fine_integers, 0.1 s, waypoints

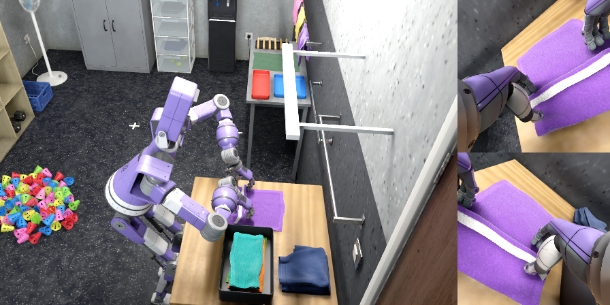R 442 -7 819, -14 0 -99, 99 -1 -14, 47, tips 15 15 125, 21 78 125, 4 77 125, -12 78 122. L 434 176 819, -13 0 -99, -99 1 13, 47, tips 15 -16 124, 21 -78 125, 4 -77 125, -12 -78 122. Base. Camera 473 -1353 2391, -6 75 -66, 100 10 2
44161,-653,81924,-21638,-21356,1445,4723,1518,1543,12469,2111,7807,12544,379,7725,12521,-1242,7769,12156,43363,17625,81853,21399,-21637,-1457,4660,1498,-1594,12410,2086,-7758,12521,399,-7748,12512,-1226,-7774,12180,0,0,0

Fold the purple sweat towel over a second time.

43962,-672,81924,-21800,-21513,1189,4614,1500,1572,12476,2109,7722,12520,372,7710,12525,-1312,7691,12222,43363,17625,81853,21529,-21772,-1136,4749,1483,-1600,12408,2087,-7734,12530,385,-7788,12547,-1274,-7746,12110,26,49,-1
